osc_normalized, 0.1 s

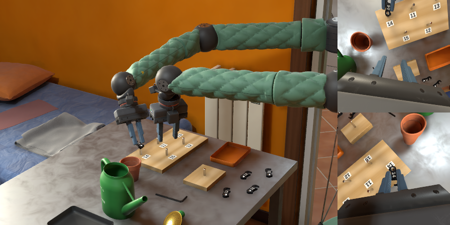R 982 -139 63, -3 57 -82, 100 5 0, 16. L 932 18 143, 0 -17 -99, -100 0 0, 41. Camera 1500 1529 961, -32 -85 -41, -93 37 -3

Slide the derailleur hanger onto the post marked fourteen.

[0.002, -0.001, -0.009, 0.000, 0.000, 0.000, 1.00, 0.000, -0.001, 0.000, 0.000, 0.000, 0.000, 0.26]
